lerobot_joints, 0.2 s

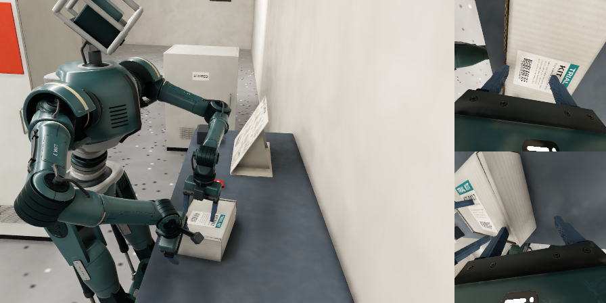R joints 74 59 -111 114 -89 36 -136, 351 -154 61, -1 53 -85, 2 -85 -53, 92. L joints 71 11 -94 93 -102 84 -6, 368 -28 94, -11 -1 -99, 99 1 -11, 81. Torso joints 445. Base. Camera 679 -975 753, -21 89 -40, 97 25 4
{"right_j1.pos": 73.9, "right_j2.pos": 59.2, "right_j3.pos": -111.5, "right_j4.pos": 113.8, "right_j5.pos": -88.9, "right_j6.pos": 36.4, "right_j7.pos": -136.0, "right_grip.pos": 84, "left_j1.pos": 71.3, "left_j2.pos": 10.8, "left_j3.pos": -94.1, "left_j4.pos": 93.0, "left_j5.pos": -102.4, "left_j6.pos": 84.0, "left_j7.pos": -6.5, "left_grip.pos": 74, "t1.pos": 445.0, "forward.pos": 0.0, "left.pos": 0.0, "turn_left.pos": 0.0}

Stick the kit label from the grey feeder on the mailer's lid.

{"right_j1.pos": 74.0, "right_j2.pos": 59.2, "right_j3.pos": -111.4, "right_j4.pos": 113.8, "right_j5.pos": -88.9, "right_j6.pos": 36.5, "right_j7.pos": -135.9, "right_grip.pos": 84, "left_j1.pos": 70.8, "left_j2.pos": 11.2, "left_j3.pos": -94.5, "left_j4.pos": 93.7, "left_j5.pos": -102.9, "left_j6.pos": 83.5, "left_j7.pos": -6.0, "left_grip.pos": 75, "t1.pos": 444.6, "forward.pos": 0.0, "left.pos": 0.1, "turn_left.pos": 0.0}
